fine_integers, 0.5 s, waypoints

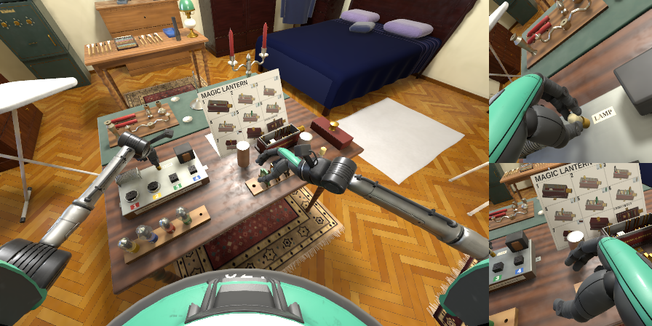R 401 -67 208, 1 74 -67, 100 -2 -1, 52, tips 15 13 124, 24 80 125, 6 80 125, -10 40 66, -21 39 60. L 535 350 89, -1 0 -100, -81 -58 1, 6, tips 17 -35 124, 24 -55 125, 5 -57 125, -10 -40 59, -21 -40 53. Base. Head 0 50. Camera 75 -22 643, 63 1 -78, 0 -100 -2
40090,-6709,20837,-17496,-17039,-7663,5183,1523,1344,12435,2362,8024,12541,592,8030,12543,-993,4018,6605,-2146,3933,5961,53454,34985,8949,27901,-14307,-61,644,1650,-3457,12420,2432,-5534,12495,545,-5669,12509,-958,-4046,5902,-2113,-3971,5343,0,0,0,-13,8716

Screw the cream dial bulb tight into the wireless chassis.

40081,-6656,20806,-17503,-17035,-7664,5221,1531,1319,12436,2357,7994,12542,596,8033,12539,-997,4019,6569,-2101,3960,5887,53306,34940,8898,17936,-25661,-14,0,1615,-4781,11980,2286,-4958,12339,542,-5093,12245,-1059,-4201,5605,-2128,-4122,5076,-6,-8,1,-14,8714
